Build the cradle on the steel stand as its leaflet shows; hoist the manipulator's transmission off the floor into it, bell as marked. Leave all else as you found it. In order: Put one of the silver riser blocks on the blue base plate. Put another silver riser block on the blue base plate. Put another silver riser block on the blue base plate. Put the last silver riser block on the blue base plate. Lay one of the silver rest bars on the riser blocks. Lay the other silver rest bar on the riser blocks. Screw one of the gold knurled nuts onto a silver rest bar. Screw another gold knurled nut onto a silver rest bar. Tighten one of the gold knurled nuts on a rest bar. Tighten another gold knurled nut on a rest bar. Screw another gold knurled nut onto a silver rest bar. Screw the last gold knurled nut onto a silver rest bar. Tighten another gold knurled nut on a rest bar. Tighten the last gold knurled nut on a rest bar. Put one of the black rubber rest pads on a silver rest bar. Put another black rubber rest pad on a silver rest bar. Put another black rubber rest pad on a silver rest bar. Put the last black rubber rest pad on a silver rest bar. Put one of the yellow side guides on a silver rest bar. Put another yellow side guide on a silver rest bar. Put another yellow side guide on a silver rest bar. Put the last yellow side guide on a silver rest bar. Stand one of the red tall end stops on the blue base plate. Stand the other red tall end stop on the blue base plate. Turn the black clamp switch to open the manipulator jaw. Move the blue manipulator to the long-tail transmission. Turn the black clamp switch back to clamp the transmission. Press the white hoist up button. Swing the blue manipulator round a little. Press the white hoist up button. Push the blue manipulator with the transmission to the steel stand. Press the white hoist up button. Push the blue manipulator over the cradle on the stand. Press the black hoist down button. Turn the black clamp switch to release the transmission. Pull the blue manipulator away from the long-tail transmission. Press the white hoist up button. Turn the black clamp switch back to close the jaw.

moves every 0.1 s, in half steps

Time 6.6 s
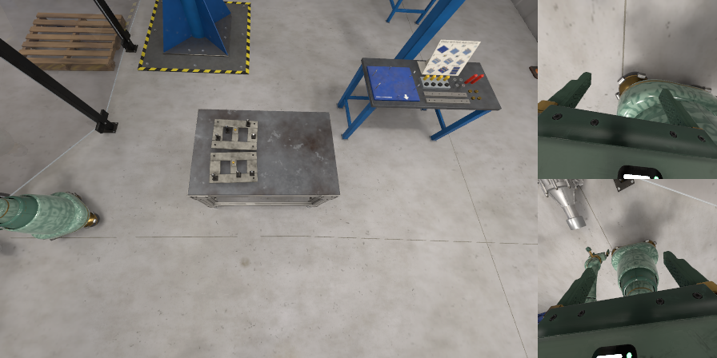C573 R000797311500600500516500599110e000730380 L000945243500600500516500599110e000825236

hold
B499500499
B498498496
B496496493
B493495489
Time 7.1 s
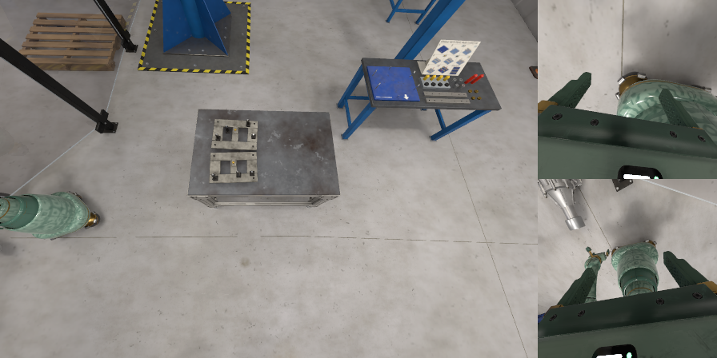C573 R000797314500600500518500598110e000730382 L000945245500600500517500599110e000825238

B491493485
R503498500 B489492482
B487490478
B485488475
B483487472
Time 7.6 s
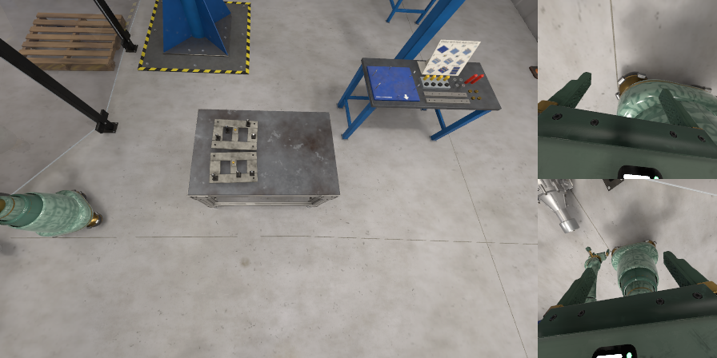C573 R000797326500600500526500597110e000730391 L000946256500600500525500597110e000825245

B480485467
B478484464
B476482461
B474481458
B472480455
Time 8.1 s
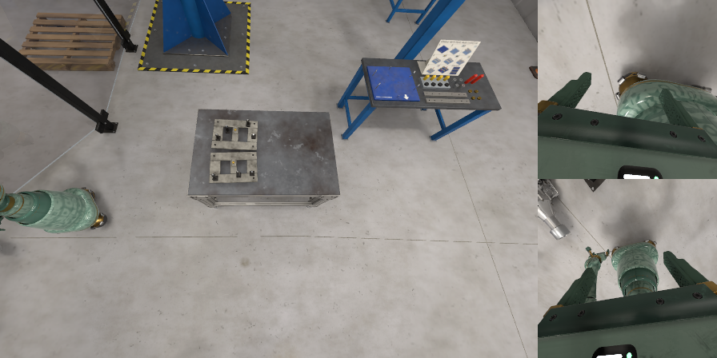C573 R000797346500600500540500592110e000730406 L000946273500600500540500592110e000825257

B470478452
B468477449
B467476446
B465475443
B463474441
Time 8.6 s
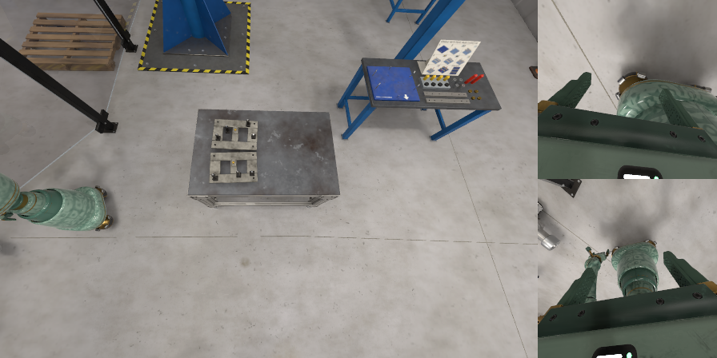C573 R000797368500600500558500581110e001730420 L000946295500600500558500582110e000825273

B461472437
B460471435
B458471434
B457470432
B456469429
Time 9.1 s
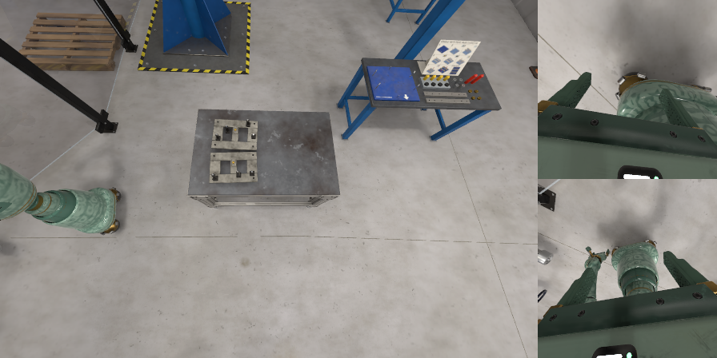C573 R005797386500600500577500564110e059730425 L000945315500600500577500564110e000825289

B455469427
B453468426
B452467424
B451466422
B451466421
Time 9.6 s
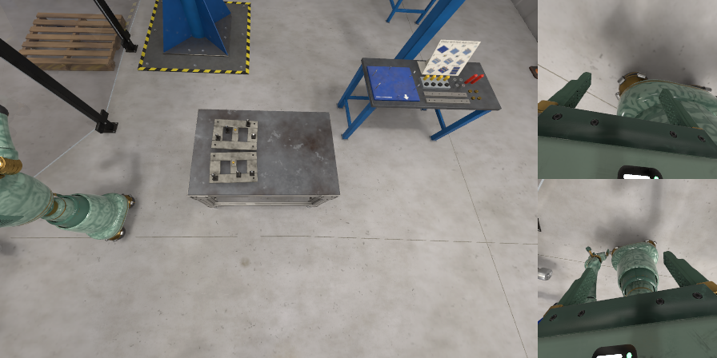C573 R062797390500600500592500539110e124730412 L020946329500600500592500539110e027825299

B450466421
B450466421
B450465420
B449465419
B448465418
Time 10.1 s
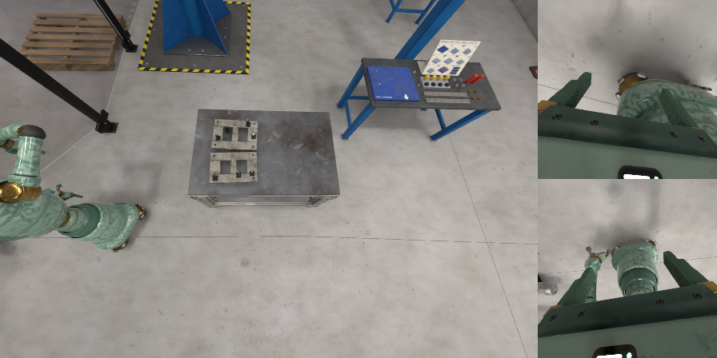C573 R121797377500600500600500508110e186730379 L062946332500600500600500508110e059825301

B447464417
B449465419
B448465417
B448465418
B449465419
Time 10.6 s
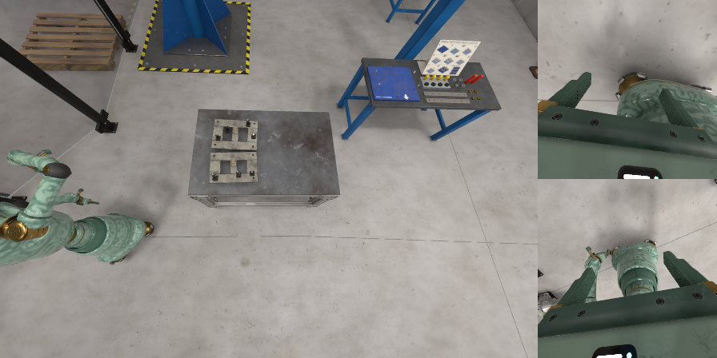C573 R174797344500600500597500476110e237730325 L104945320500600500597500476110e092825292

B450466420
B450466420
B450465421
B450466422
B451467422
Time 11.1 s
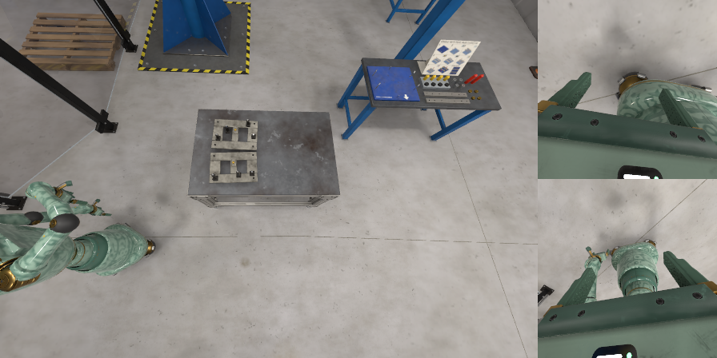C573 R213797298500600500585501447110e267730261 L139945297500600500585500448110e118825274

B453467424
B454468426
B454468427
B455469429
B457470431
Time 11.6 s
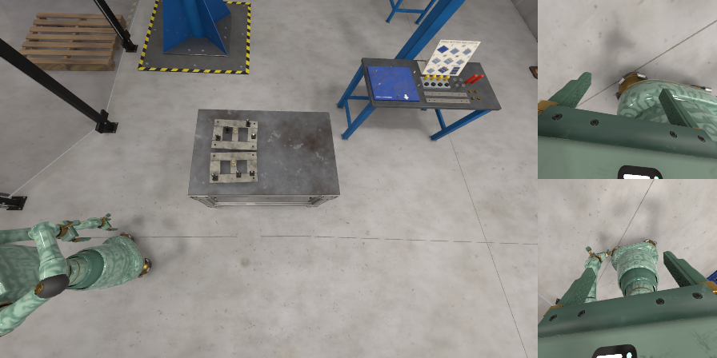C573 R235797248500600501567501426110e276730196 L163945268500600500567500426110e137825251

R497500503 B458470432
B460472436
B460472437
B462473439
B464474442
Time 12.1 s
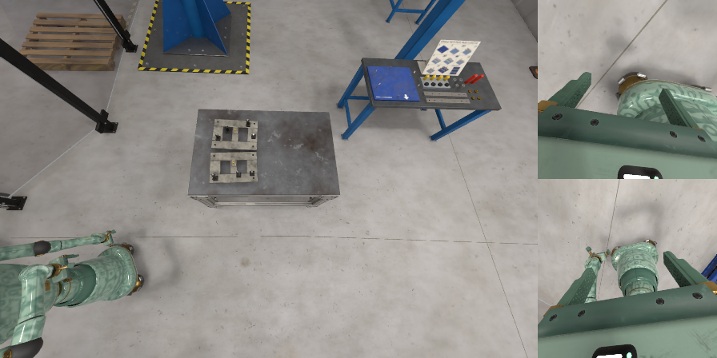C573 R241797201500600501547501412110e268730139 L177945237500600500547500412110e148825227

B466476445
B468477448
B470478451
B471479454
B473480457
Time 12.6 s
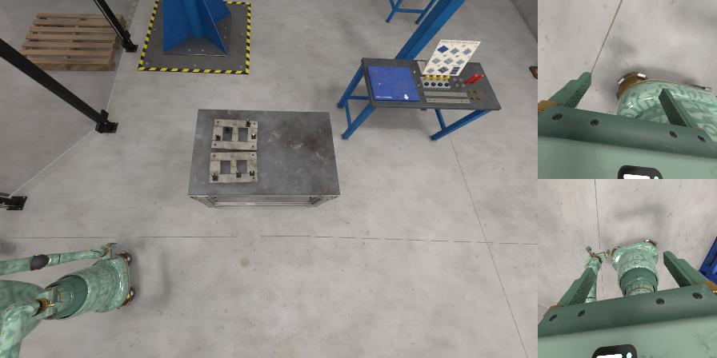C573 R238797164500600501529501404110e252730097 L182945212500600500529500404110e151825206

B476482460
B478484463
B480485467
B482486471
B483487473
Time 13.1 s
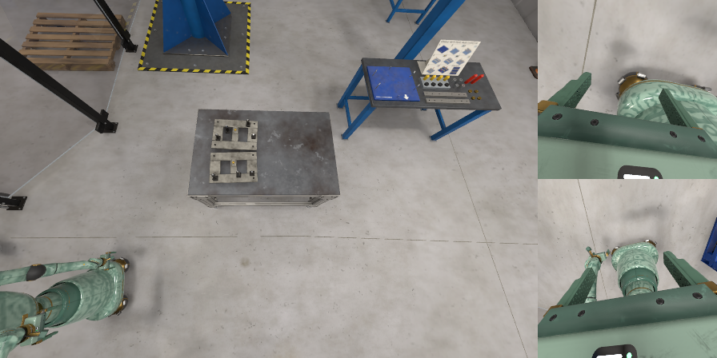C573 R232797139500600501516500401110e236730070 L183945194500600500516500401110e152825192

B486489477
B488491481
B490493484
B493495487
B495496491
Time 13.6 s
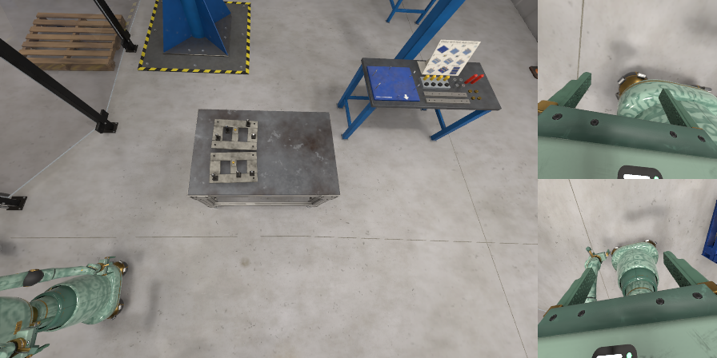C573 R228797127500600500509500400110e227730056 L182945185500600500510500400110e151825185

B497497495
hold
hold
B501500500
B502500500
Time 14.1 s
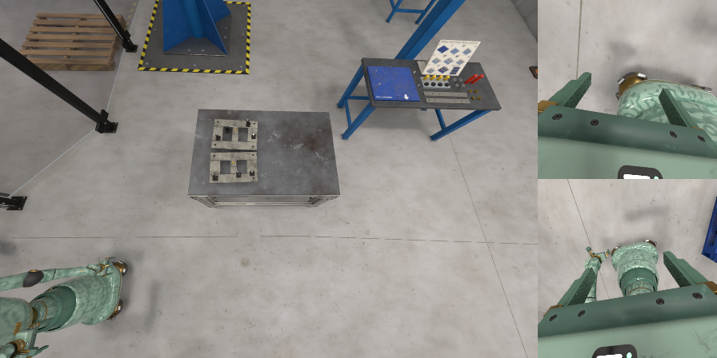C573 R227797126500600500509500400110e225730055 L182945185500600500509500400110e151825184

B503501501
B504501501
B504500500
B504500500
B505500500
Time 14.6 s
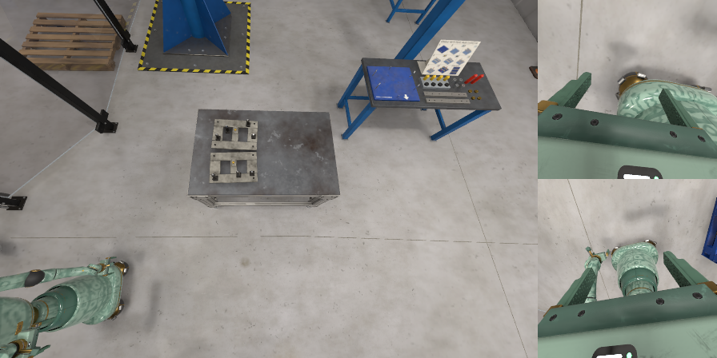C573 R230797127500600500509500400110e227730055 L184945185500600500509500400110e153825184

B506500500
B507500500
B508500500
B508500500
B508500500
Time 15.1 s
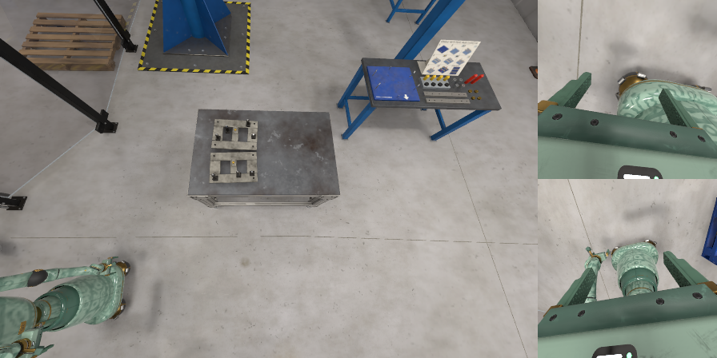C573 R234797127500600500509500400110e231730056 L189946185500600500509500400110e157825185

B509500500
B510500500
B511500500
B511500500
B512500500
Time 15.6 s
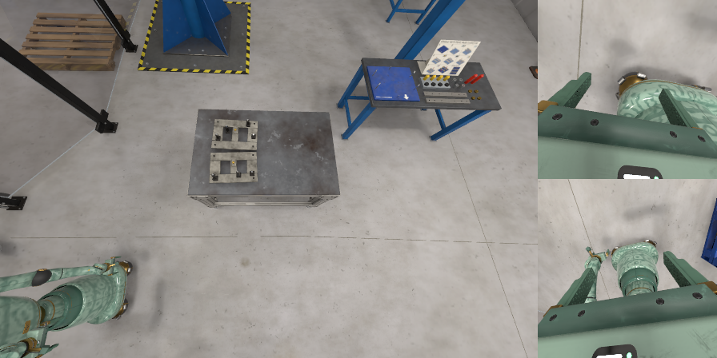C573 R240797128500600500509500400110e237730056 L194945186500600500509500400110e162825185

B513500500
B513500500
B514500500
B515500500
B515500500
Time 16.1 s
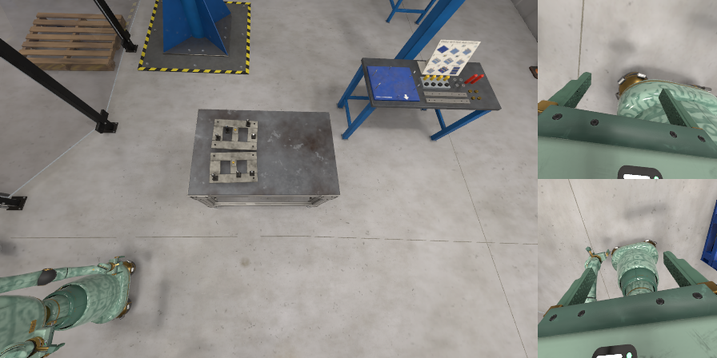C573 R247797128500600500509500400110e245730057 L202945187500600500509500400110e170825186

B516500500
B516500500
B516500500
B518500500
B519500500
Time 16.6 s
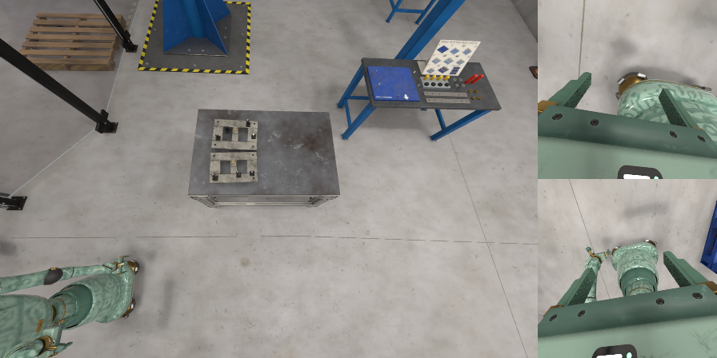C573 R257797129500600500509500400110e254730058 L212945188500600500509500400110e179825187

B518500500
B519500500
B520500500
B521500500
B521500500
